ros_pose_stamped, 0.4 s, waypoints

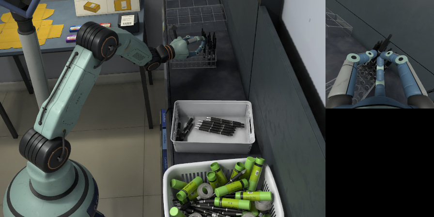R 511 565 123, 86 51 -7, 50 -86 -3, 5, tips 0 -16 147, 7 6 146, -5 5 145. Base. Camera 434 -744 1012, -7 72 -69, 100 1 -8
pose: {position: {x: 0.5107, y: 0.5653, z: 0.1235}, orientation: {x: -0.709, y: -0.181, z: -0.655, w: 0.189}}
gripper: {position: 0.0050}
thumb: {thumb_x: 0.0000, thumb_y: -0.0160, thumb_z: 0.1470}
index: {index_x: 0.0068, index_y: 0.0056, index_z: 0.1464}
middle: {middle_x: -0.0050, middle_y: 0.0045, middle_z: 0.1454}
base: {forward: 0.0000, left: 0.0000, turn_left: 0.000}

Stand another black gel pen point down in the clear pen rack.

pose: {position: {x: 0.5142, y: 0.5676, z: 0.1021}, orientation: {x: -0.723, y: -0.187, z: -0.639, w: 0.182}}
gripper: {position: 0.0000}
thumb: {thumb_x: 0.0000, thumb_y: -0.0073, thumb_z: 0.1433}
index: {index_x: -0.0019, index_y: -0.0012, index_z: 0.1404}
middle: {middle_x: 0.0021, middle_y: -0.0015, middle_z: 0.1403}
